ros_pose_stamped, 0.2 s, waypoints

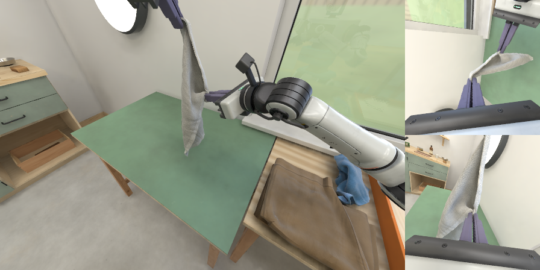R 603 -25 308, 78 51 -36, 61 -75 25, 4. L 609 62 506, 76 -21 -62, -60 16 -79, 3. Base. Head 0 41. Camera 154 0 531, 75 0 -66, 0 -100 0
right_pose: {position: {x: 0.6026, y: -0.0251, z: 0.3080}, orientation: {x: -0.753, y: -0.340, z: -0.557, w: 0.089}}
right_gripper: {position: 0.0041}
left_pose: {position: {x: 0.6094, y: 0.0619, z: 0.5061}, orientation: {x: -0.547, y: 0.714, z: -0.348, w: 0.265}}
left_gripper: {position: 0.0028}
base: {forward: 0.0000, left: 0.0000, turn_left: 0.000}
head: {pan: 0.001, tilt: 0.720}

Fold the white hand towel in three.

right_pose: {position: {x: 0.6034, y: -0.0262, z: 0.3055}, orientation: {x: -0.756, y: -0.340, z: -0.552, w: 0.087}}
right_gripper: {position: 0.0000}
left_pose: {position: {x: 0.6084, y: 0.0619, z: 0.5072}, orientation: {x: -0.548, y: 0.713, z: -0.350, w: 0.265}}
left_gripper: {position: 0.0002}
